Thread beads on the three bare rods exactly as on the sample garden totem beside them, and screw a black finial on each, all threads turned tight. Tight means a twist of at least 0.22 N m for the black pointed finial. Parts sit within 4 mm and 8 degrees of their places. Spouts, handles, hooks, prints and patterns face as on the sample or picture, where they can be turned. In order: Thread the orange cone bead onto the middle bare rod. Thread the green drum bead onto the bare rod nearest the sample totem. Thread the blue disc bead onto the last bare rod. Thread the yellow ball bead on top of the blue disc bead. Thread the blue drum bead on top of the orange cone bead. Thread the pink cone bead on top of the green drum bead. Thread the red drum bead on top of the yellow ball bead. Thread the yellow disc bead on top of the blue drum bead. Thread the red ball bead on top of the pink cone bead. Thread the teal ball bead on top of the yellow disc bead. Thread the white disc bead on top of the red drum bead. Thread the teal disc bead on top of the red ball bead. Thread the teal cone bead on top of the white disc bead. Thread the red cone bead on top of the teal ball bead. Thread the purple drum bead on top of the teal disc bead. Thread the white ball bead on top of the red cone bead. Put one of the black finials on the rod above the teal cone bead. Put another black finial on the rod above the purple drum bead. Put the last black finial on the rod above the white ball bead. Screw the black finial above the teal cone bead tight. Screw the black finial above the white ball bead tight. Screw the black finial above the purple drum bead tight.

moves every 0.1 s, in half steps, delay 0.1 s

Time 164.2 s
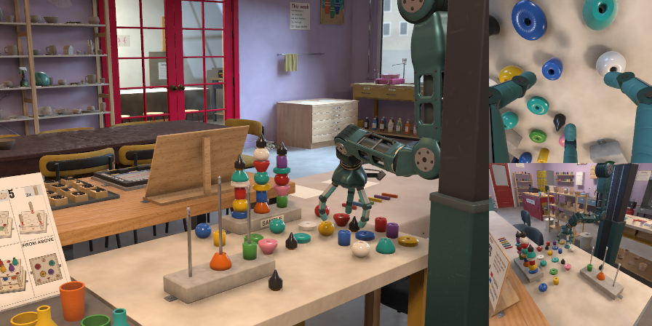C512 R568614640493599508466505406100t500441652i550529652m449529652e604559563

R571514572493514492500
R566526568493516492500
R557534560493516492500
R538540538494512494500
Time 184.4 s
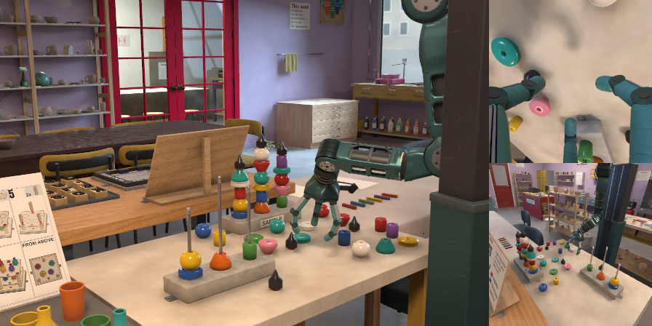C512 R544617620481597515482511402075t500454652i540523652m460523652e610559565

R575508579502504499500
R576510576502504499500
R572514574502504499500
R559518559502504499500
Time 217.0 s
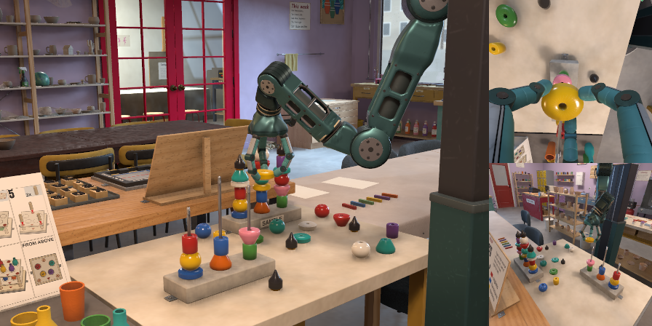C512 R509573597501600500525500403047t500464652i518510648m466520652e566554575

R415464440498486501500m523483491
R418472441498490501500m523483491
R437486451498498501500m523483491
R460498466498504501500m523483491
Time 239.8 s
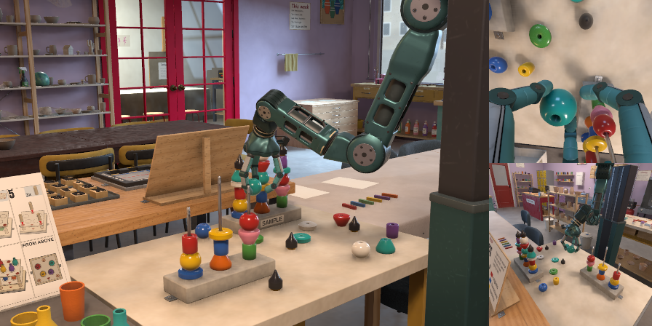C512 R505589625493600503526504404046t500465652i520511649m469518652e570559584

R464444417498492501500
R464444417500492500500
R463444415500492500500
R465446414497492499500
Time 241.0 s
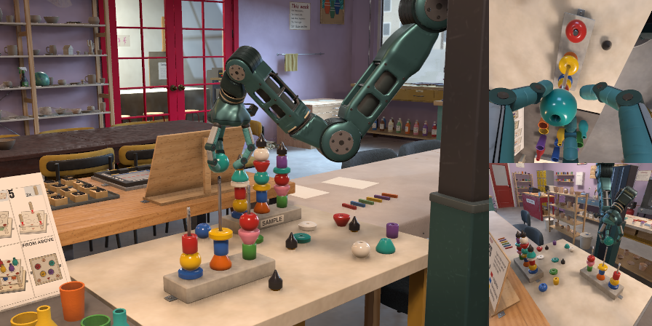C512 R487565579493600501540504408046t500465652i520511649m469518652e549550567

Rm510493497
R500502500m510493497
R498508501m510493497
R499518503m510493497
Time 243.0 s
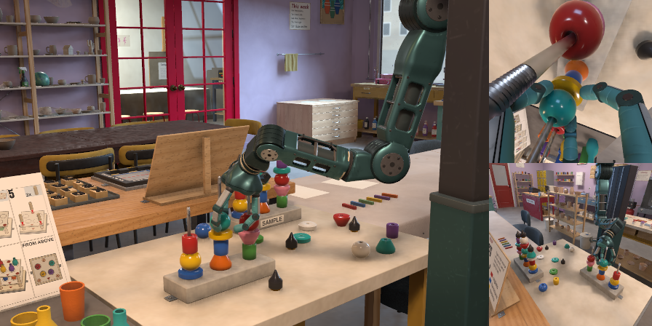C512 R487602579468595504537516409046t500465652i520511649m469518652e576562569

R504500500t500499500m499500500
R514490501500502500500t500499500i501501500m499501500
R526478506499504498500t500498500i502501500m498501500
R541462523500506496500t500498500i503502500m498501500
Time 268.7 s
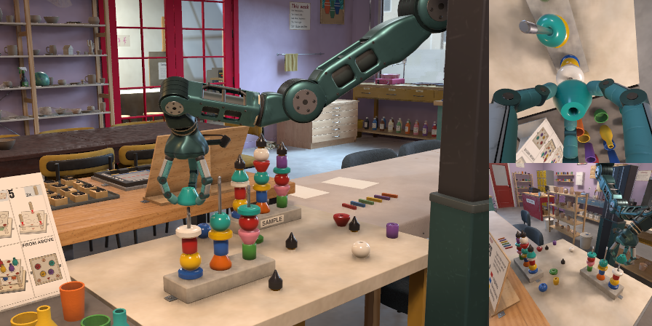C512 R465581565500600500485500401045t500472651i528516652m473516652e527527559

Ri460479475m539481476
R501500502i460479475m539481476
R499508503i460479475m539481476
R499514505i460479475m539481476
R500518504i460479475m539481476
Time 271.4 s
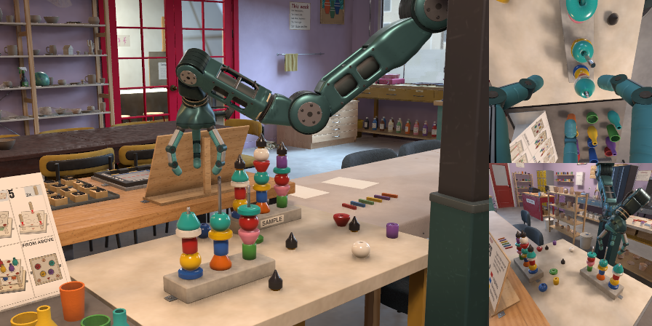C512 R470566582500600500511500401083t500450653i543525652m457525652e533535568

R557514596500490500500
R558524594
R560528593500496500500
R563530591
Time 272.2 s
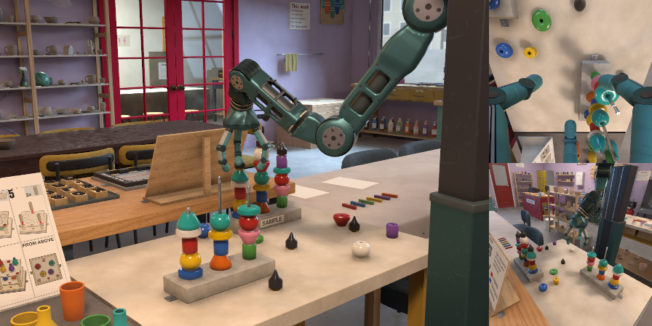C512 R496574622500600499519499402084t500450653i543525652m457525652e553551587

R573534580501504497500
R574534577499506498500
R576534576500506500500
R578534575502506499500
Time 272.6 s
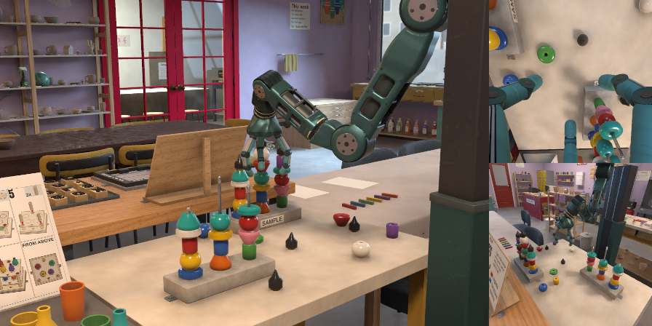C512 R512581640501600499517499401084t500450653i543525652m457525652e564555592

R579536574501506497500
R578536573501508497500
R577536571502508499500
R579536570502508499500
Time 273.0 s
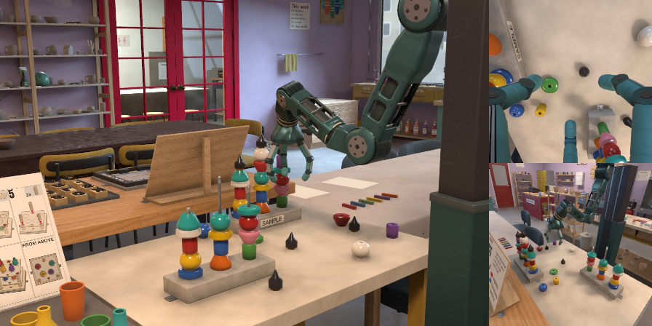C512 R529589656502600499512498401084t500450653i543525652m456525652e573557596

R581540569499510498500
R579540570499510498500
R578540568502508499500
R578544568502508499500
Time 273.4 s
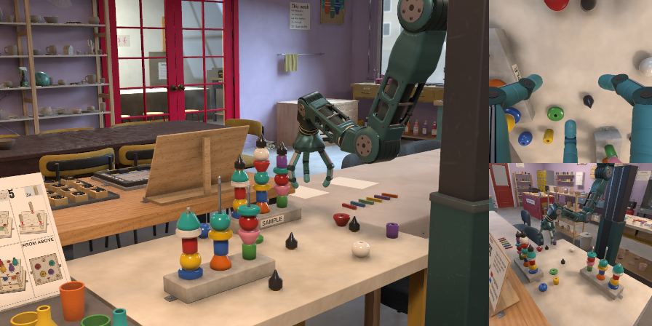C512 R546597671503600498505498400084t500450653i543525652m456525652e579557601

R575548567502510499500
R574550566503510501500
R570558562503510501500
R561562555504510502500
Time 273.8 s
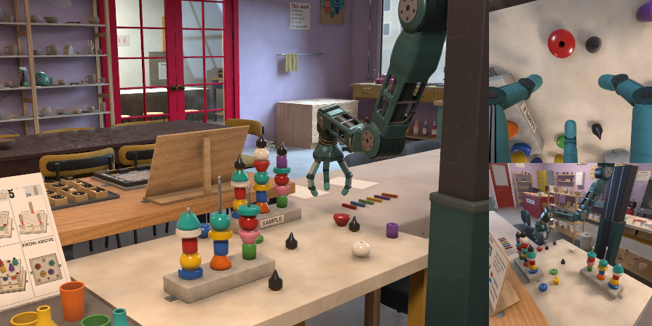C512 R562608686502600498498498400084t500449653i543525652m456525652e584556608

R544560537504508502500
R525550520504506502500
R509528508
hold
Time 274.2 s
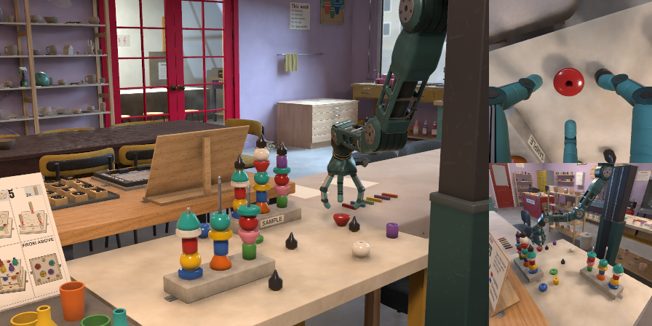C512 R572620695500600499492499400084t500449653i543525652m456525652e587553614

hold
hold
hold
R498520501t500506500i495497500m505497501
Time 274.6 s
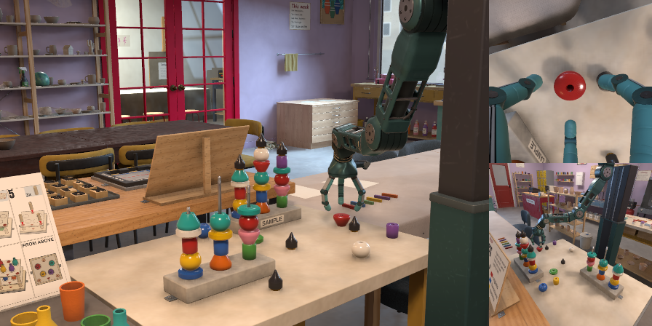C512 R572621695500600500492500400084t500449653i543525652m456525652e587553614

R498540501t500511500i490494500m510494501
R498544501t500512500i490494500m510494500
R498534501t500512500i490494500m511494500
R498522501t500513500i489494500m511494500
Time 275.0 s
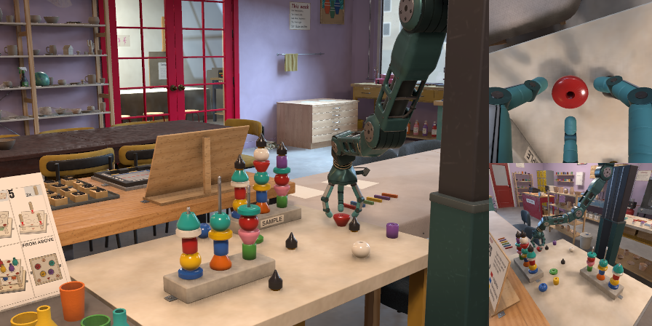C512 R572628695500600500492500400066t500459653i536521653m464521653e586552616

R500512500t500513500i489494500m511494500
Rt500501500i493496500m507496500
Rt500511495i485491493m515491493
R500500500t500524488i470483483m530483483
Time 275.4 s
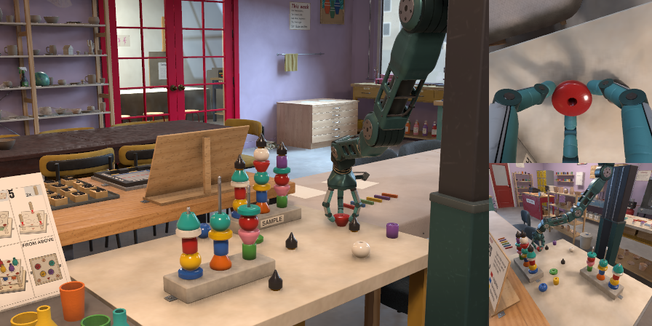C512 R572630695500600500492500400049t500468654i529517654m472516654e586551618

R499494498t500534482i461478473m539478473
R493476492500496500500i462478475
R482458480500492500500t500532484i463479476
R466442460500490500500
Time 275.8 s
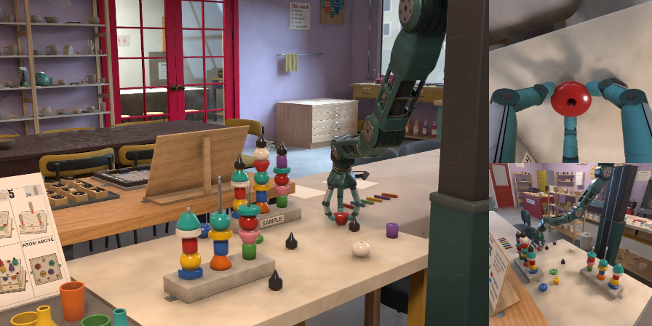C512 R572629695500600500493500400045t500469652i527516652m473516652e586552616

R453434442500488500500
R445438432500488500500
R442442427498488501500
R439448426498490501500
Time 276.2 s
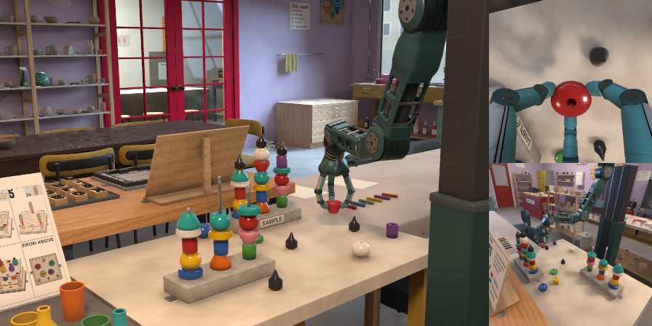C512 R563616683500600501501501400045t500469652i527516652m473516652e586558604

R438450425498490501500
R438452423498490501500
R438454423498490501500
R438456423499490498500
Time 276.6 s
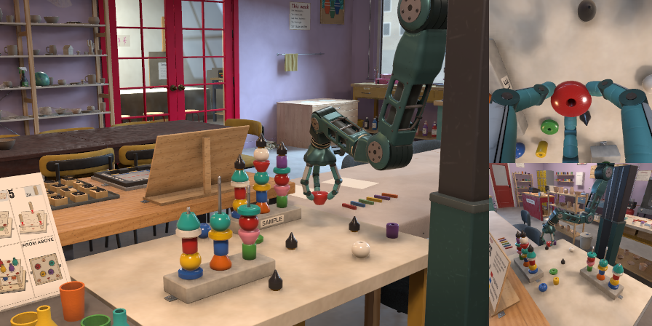C512 R550605667500600501509501400045t500469652i527516652m473516652e584561594

R437456421499488498500
R437456421498488501500
R438456423498490501500
R438456423498490501500
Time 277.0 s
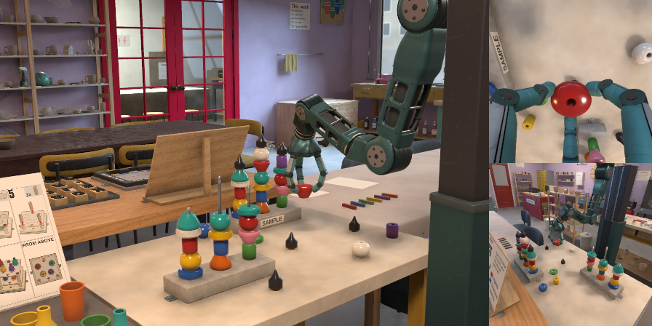C512 R536595650500600501517501402045t500469652i527516652m473516652e582562588

R436456424498488501500
R435456422497488499500
R437456421497490499500
R439458422500488500500
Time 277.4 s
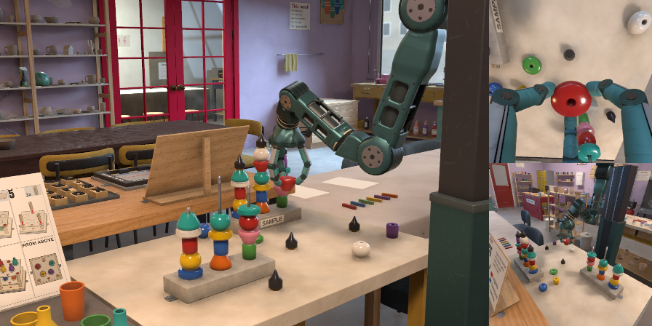C512 R523586633500600500525500403045t500469652i527516652m473516652e576561585

R438458420500488500500
R437458421498488501500
R437458421498488501500
R438458420498488501500
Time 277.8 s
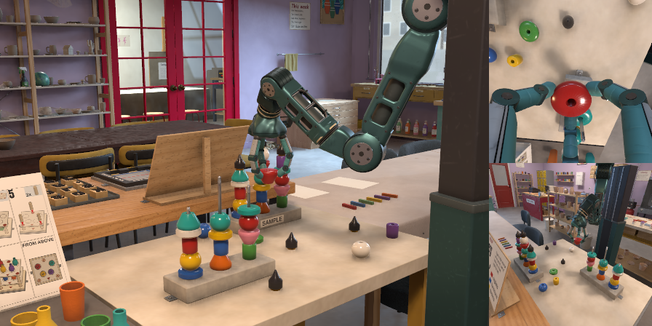C512 R510577616500600501534501406045t500469652i527516652m473516652e566558582

R438458420499488498500
R438460420499488498500
R438462420498486501500
R438466420498486501500
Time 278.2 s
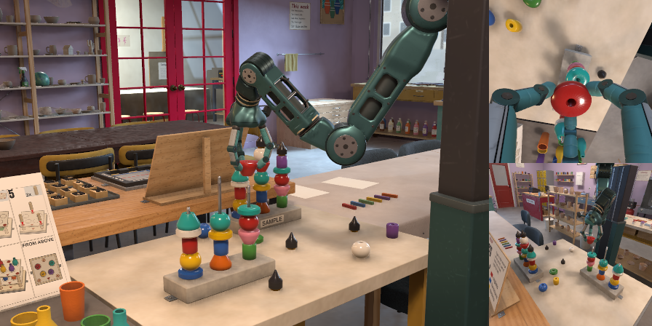C512 R496568599501600500542500409045t500469652i527516652m473516652e554553576

R440470424500488500500
R454482439500490500500
R466496457498492501500
R484502479
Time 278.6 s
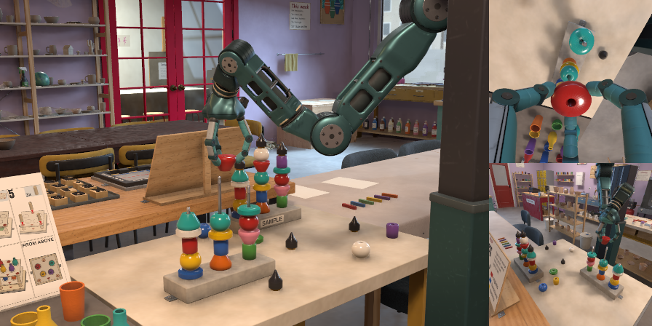C512 R484562582501600501550500413045t500469652i527516652m473516652e544546569

R494500494
hold
hold
R501508502
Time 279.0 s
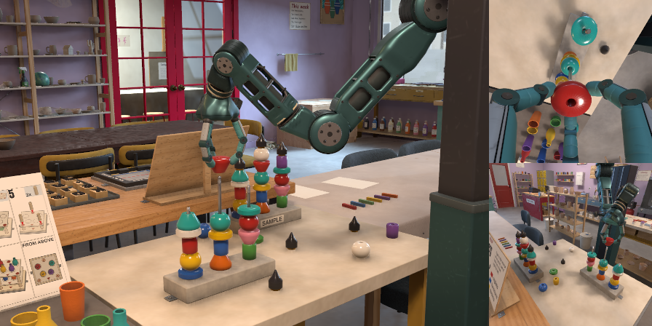C512 R482562580500600500552500414045t500469652i527516652m473516652e543545568

R501516502
R501522502
R501524502
R501538502t500531484m537477473
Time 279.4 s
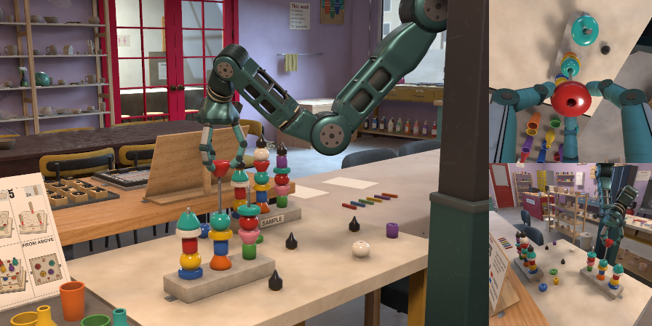C512 R482565580500600500552500414045t500469652i527516652m473516652e544546568

R501554502m537477473
R500570500m537477474
R502576499m537477474
R502566499m537477474
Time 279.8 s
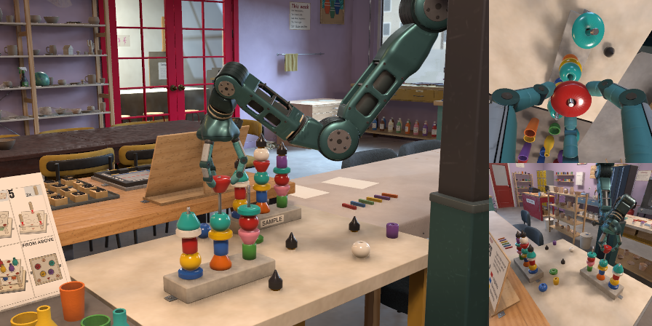C512 R482576580501600500552499414045t500469652i527516652m473516652e549550569

R500548500m537477474
R500526500m537477474
Rm537477474
Rm537477474
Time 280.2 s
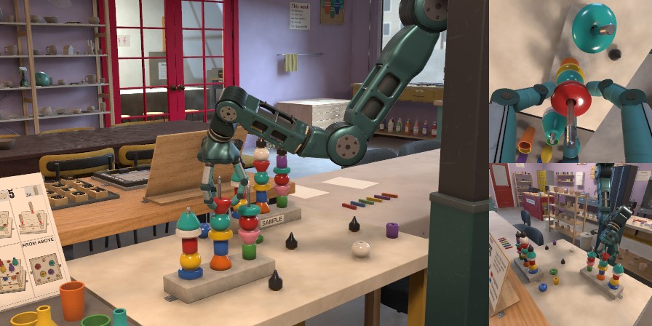C512 R482587580501600500552499414045t500469652i527516652m473516652e553552569

Rm537477474
Rt500524489i471483484m529482483
Rt500509497i489494496m511493496
R503494501t500499500i500500501m500500501
R510484497t500499500i501501500m499500500
R520474495501500502500t500499500i501501500m499501500
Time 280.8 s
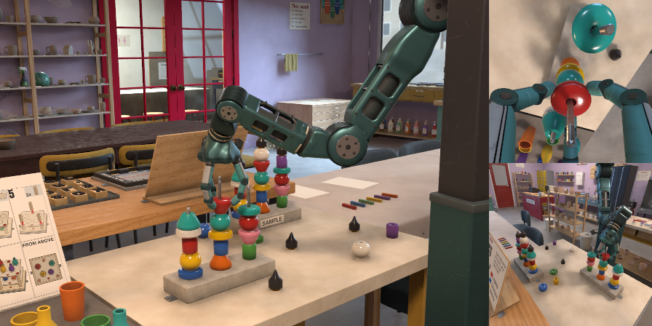C512 R482586580500600500552500414049t500467652i528516653m471517653e553552569

R543460499501502502500t500499499i502501499m499500499
R566450503499504503500t500497499i505503500m496502499
R583454517499508503500t500493500i507504500m494504499
R592468533501514502500m494503500
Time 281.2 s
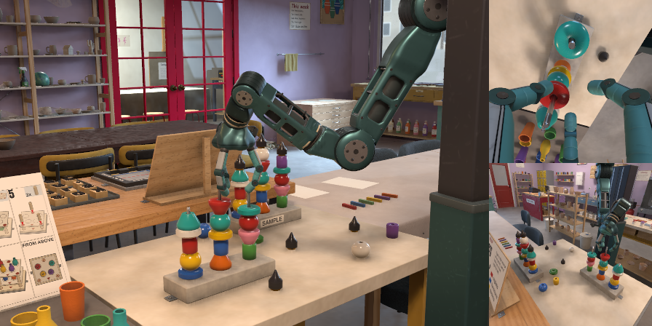C512 R493578580498600500550501413055t500464652i531518652m469518652e557555569

R595486545500516500500
R593502553500518500500
R589512560500518500500
R586520562499518498500
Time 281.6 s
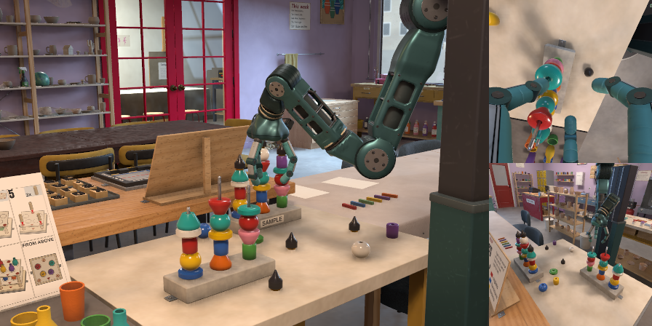C512 R512575590496600500539502408065t500459652i535520652m464521652e570560572

R584524563501518497500
R581526562502520499500
R580528563502522499500
R580530563502522499500
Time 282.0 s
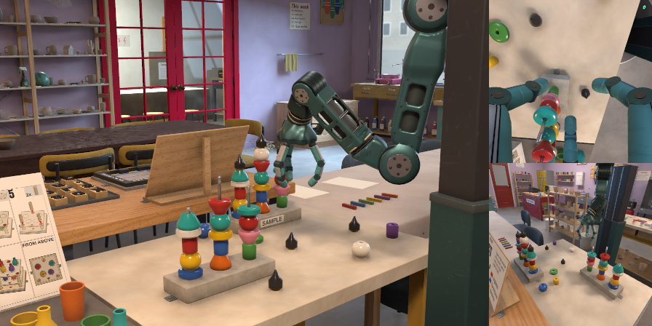C512 R530581604496600500525501403066t500459652i536521652m464521652e585564574

R580530563502522499500
R580530563501524497500
R579532561499524498500
R579534561500526500500
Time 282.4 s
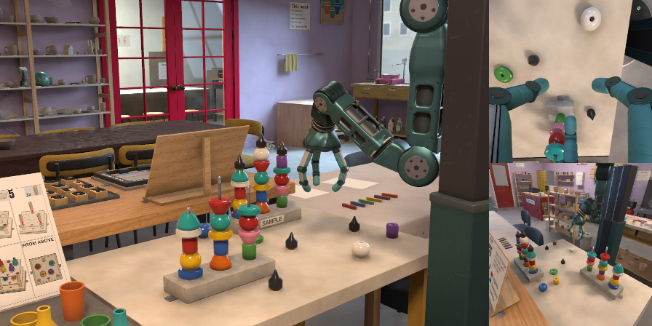C512 R547587618497600501508501400066t500459652i536521652m464521652e597565572

R579534561502528499500
R577534562502528496500
R578534564501528497500
R576534565501530497500
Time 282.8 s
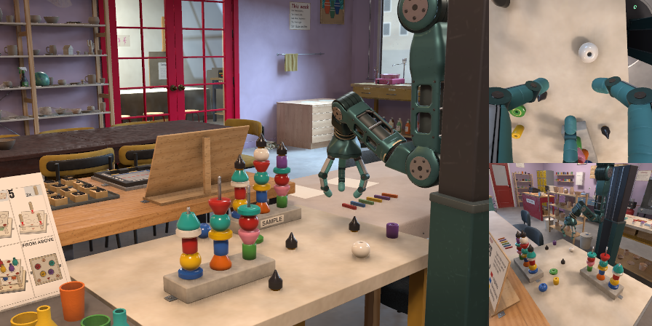C512 R564595631498600501488500401066t500459652i536521652m464521652e602565567

R575536563501532497500
R576536565501532497500
R576538565501532497500
R575538563501532497500
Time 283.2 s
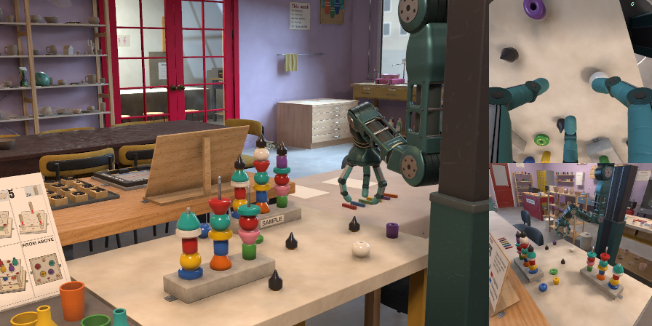C512 R581602644499600500465500406066t500459652i536521652m464521652e599565569

R574540561501532497500
R572544562501534497500
R569548560499534498500
R564550556501532497500
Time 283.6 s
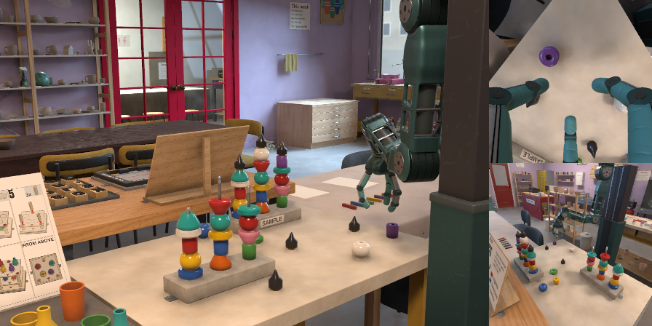C512 R597612657499600499443499418066t500459652i536521652m464521652e597565577

R546546540502526499500
R527538524502518499500
R511522512502510499500
hold
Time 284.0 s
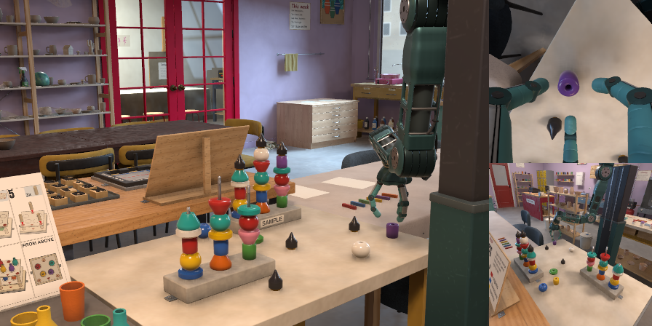C512 R606621665499600499430499428066t500459652i536521652m464521652e597564586

hold
hold
R501520502t500502500i498499500m502499500
R503540501t500508500i493496500m507496500
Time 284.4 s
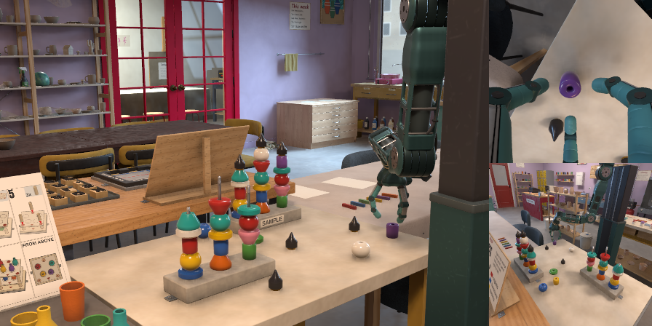C512 R606622665500600500430500429066t500459652i536521652m464521652e597564587

R503542501t500511500i490494500m510494500
R500534500t500511500i490494500m510494500
R498522501t500511500i490494500m510494500
R498512501t500511500i490494500m510494500
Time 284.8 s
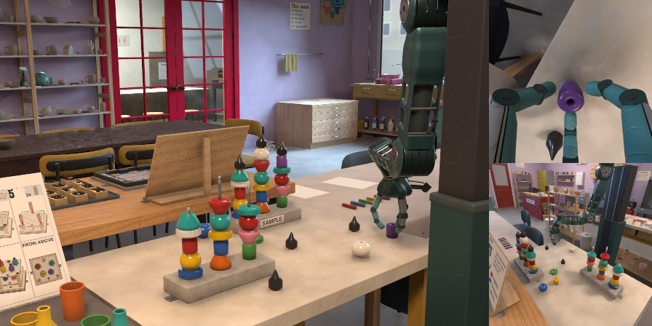C512 R606630665500600500430499429043t500470652i526515652m474515652e597564587

R500504500t500511500i490494500m510494500
Rt500502499i497499499m503498499
R501498497t500512493i483490490m517490490
R498494497500498500500t500524486i469482478m531482478
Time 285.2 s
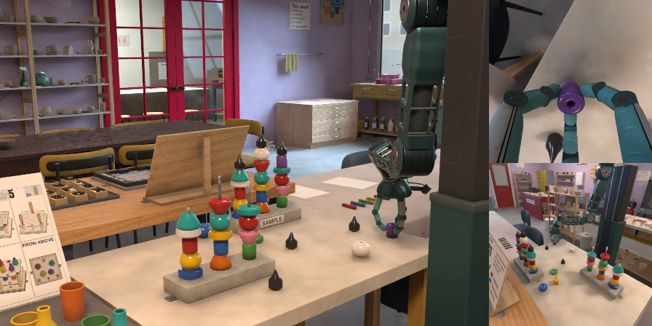C512 R606631665500600500430500429031t500476653i521512653m479512653e597563588

R487478494500492500500t500530482i463479471m536479471
R472462484500484500500i464479472m535480473
R450448469500478500500
R432444454500474500500
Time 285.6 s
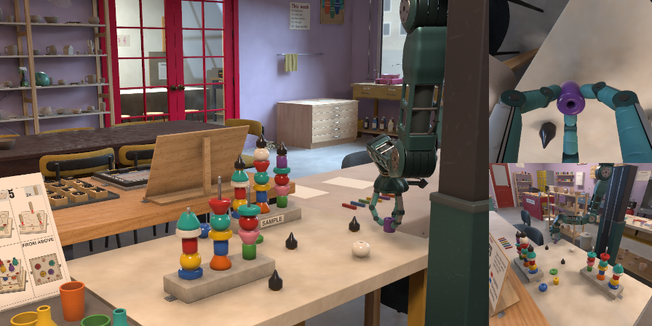C512 R602625663500600500436500424028t500478651i520512652m481511651e597564584

R424444447500472500500
R420450444500472500500
R417454444498472501500
R416456442498474501500
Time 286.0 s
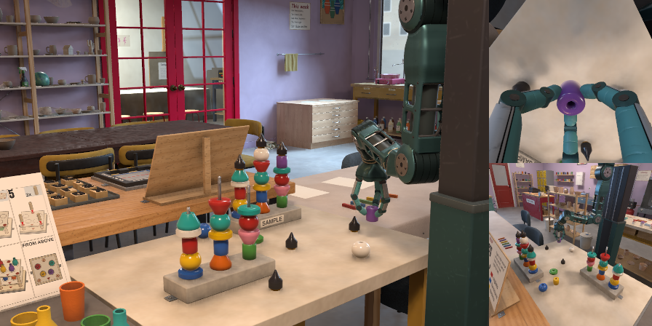C512 R585613651501600501453501412028t500478651i520512652m481511651e597565574

R414458443498474501500
R414458443498474501500
R414458443498474501500
R414458443498476501500
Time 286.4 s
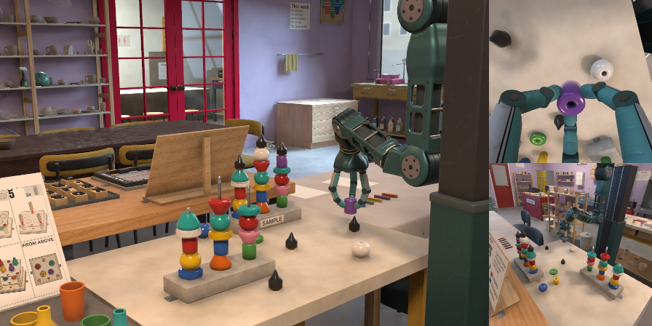C512 R567604639501600501471501404028t500478651i520512652m481511651e599565570

R413458444498476501500
R413458444498476501500
R412456447498474501500
R412454447498474501500
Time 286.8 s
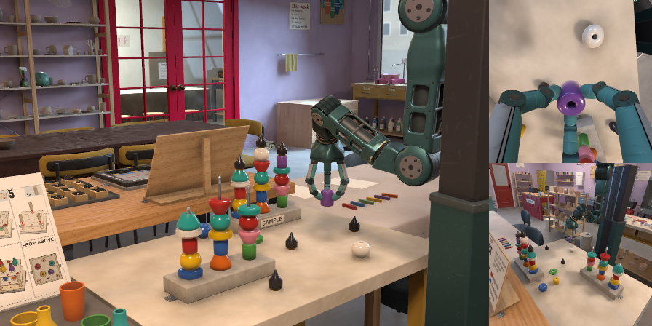C512 R549595626501600501488501401028t500478651i520512652m481511651e596565572

R412454447498476501500
R411454445498476501500
R412454447498476501500
R412454447498474501500i465478472m534481475
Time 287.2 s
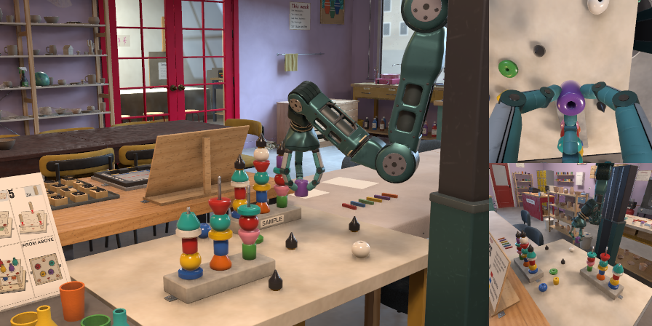C512 R531585614501600501507501400028t500478651i520512652m481511651e585564577

R415454447498474501500
R415456447498476501500
R415458447498476501500
R418462450498476501500i465478472
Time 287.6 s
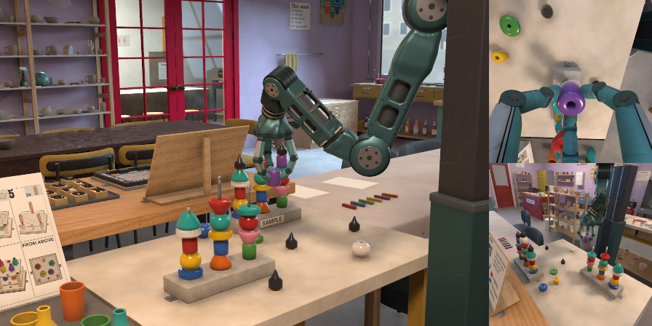C512 R512575603501600500525500403028t500478651i520511651m481511651e569560577

R432476458498478501500i465478472
R453490469498484501500i465478472
R475498484501490502500i465478472
Ri465478472
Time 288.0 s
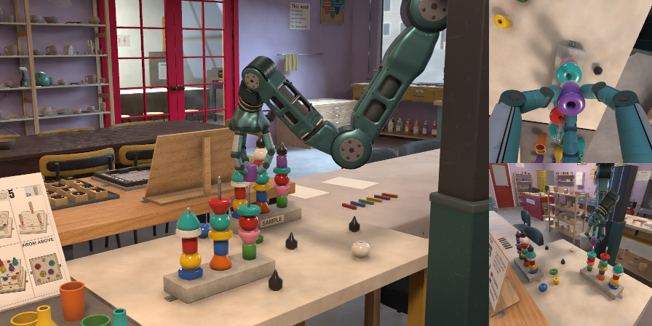C512 R499571594501600500539500408028t500478651i520511651m481511651e558555575

Ri465478472
R503500501498502501500i465478472
Ri465478472
Ri465478472m534481475
